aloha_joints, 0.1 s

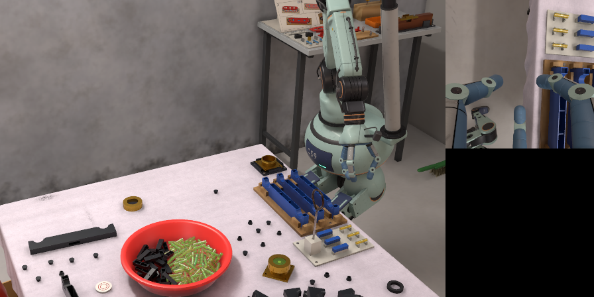R joints -56 10 116 -13 21 95, 277 437 102, 17 40 -90, 86 -51 -7, 52, tips 0 -34 147, 29 17 147, -29 17 146. Torso joints 85. Base. Camera 1493 1564 1068, -48 -73 -48, -84 55 1
[-0.978, 0.179, 2.031, -0.224, 0.366, 1.666, 0.36, 0.000, -0.034, 0.147, 0.029, 0.017, 0.147, -0.029, 0.017, 0.146, 0.085, 0.000, 0.000, 0.000]

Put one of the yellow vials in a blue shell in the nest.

[-0.978, 0.178, 2.032, -0.225, 0.366, 1.668, 0.37, 0.000, -0.034, 0.147, 0.030, 0.017, 0.147, -0.029, 0.017, 0.146, 0.085, 0.009, 0.030, -0.016]
